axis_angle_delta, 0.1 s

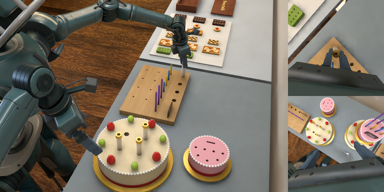R 327 -236 1250, 36 21 -91, 51 -86 0, 110. L 586 493 956, 20 7 -98, 35 -94 0, 21. Base. Camera 504 -745 1822, -6 75 -66, 100 9 0

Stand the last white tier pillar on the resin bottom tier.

left position: 0.0 0.0 0.4; gripper: 1.5
base: 0.0 0.0 0.0
